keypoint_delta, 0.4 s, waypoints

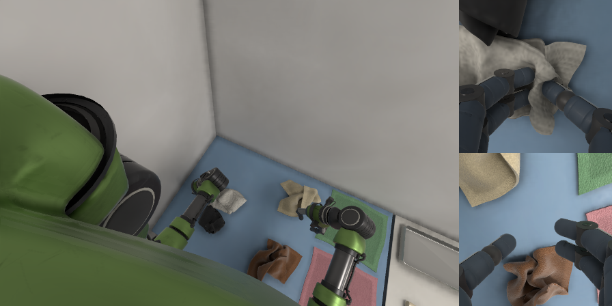R 308 819 163, 0 100 1, 78 0 -63, 36, tips 0 -27 145, 12 26 147, -12 26 147. L -120 937 308, 0 100 1, -99 0 15, 6, tips 0 14 145, 12 -9 146, -12 -9 146. Base. Head 29 60. Camera 1757, 0 86 50, 100 0 0

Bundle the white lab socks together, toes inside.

R500500500504500498497500504t500500500i500500500m500500500 L500503500507500497495500499t500500500i500509500m500508501 B500500500
